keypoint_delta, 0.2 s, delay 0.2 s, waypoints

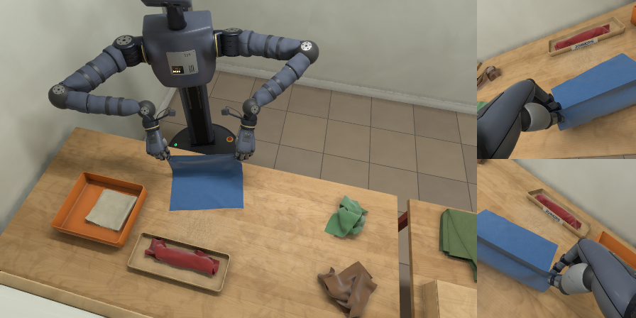R -312 1080 693, 24 97 -1, 2 -2 -100, 0, tips 15 39 125, 17 53 126, 6 45 63, -10 43 56, -22 42 51. L -20 1078 697, -25 97 -1, -2 1 100, 0, tips 15 -44 125, 21 -54 126, 4 -49 126, -13 -47 121, -28 -48 110. Base. Camera 1219, -1 85 53, 100 1 0

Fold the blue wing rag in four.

R508498448501499513501501513t501515494i502485494m500500501r500500500l501499501 L507503447500497523501501523t502482493i500512495m501505497r500500500l500500500 B499500500
